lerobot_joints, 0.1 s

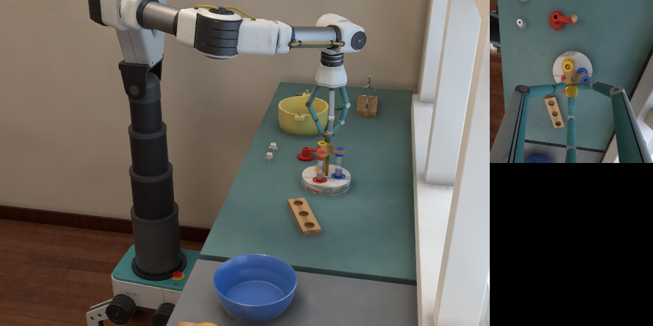R joints 89 30 -98 76 -89 81 -118, 592 -93 168, 0 0 -100, 96 -27 0, 22, tips 0 -17 198, 15 9 198, -16 9 199. Torso joints 501. Base. Camera 814 -1703 927, -24 85 -47, 96 27 -1
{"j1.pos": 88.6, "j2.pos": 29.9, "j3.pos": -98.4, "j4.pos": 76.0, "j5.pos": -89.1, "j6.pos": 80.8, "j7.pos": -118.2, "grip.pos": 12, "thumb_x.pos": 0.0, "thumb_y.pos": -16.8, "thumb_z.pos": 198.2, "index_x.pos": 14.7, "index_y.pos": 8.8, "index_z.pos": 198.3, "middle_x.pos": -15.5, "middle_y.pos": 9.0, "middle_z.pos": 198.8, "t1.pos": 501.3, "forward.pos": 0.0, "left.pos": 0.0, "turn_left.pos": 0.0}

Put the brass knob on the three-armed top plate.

{"j1.pos": 88.3, "j2.pos": 28.7, "j3.pos": -98.3, "j4.pos": 75.2, "j5.pos": -89.3, "j6.pos": 80.6, "j7.pos": -119.2, "grip.pos": 4, "thumb_x.pos": 0.0, "thumb_y.pos": -6.8, "thumb_z.pos": 196.2, "index_x.pos": 1.8, "index_y.pos": 0.9, "index_z.pos": 193.3, "middle_x.pos": -1.9, "middle_y.pos": 0.3, "middle_z.pos": 194.0, "t1.pos": 501.3, "forward.pos": -0.1, "left.pos": 0.1, "turn_left.pos": 0.0}
